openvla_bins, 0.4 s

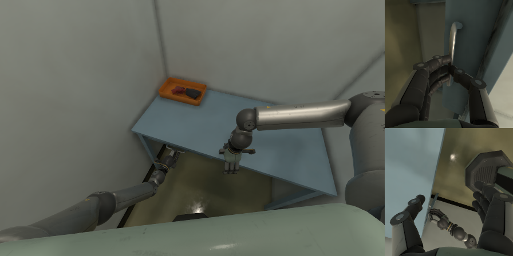R 172 162 701, -1 54 84, 5 84 -53, 99, tips 0 -59 145, 23 57 147, 0 57 147, -23 57 147. L -119 170 972, 31 -46 83, 14 -85 -51, 0, tips 0 7 144, 23 -4 146, 0 -7 147, -23 -3 145. Base. Head -6 53. Camera 1590, 0 -61 -80

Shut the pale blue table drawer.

128 128 128 128 128 128 215 128 124 128 128 132 128 128 132 128 128 132 128 126 134 122 128 128 128 0 128 128 128 128 128 128 128 128 128 128 128 128 128 128 128 128 128
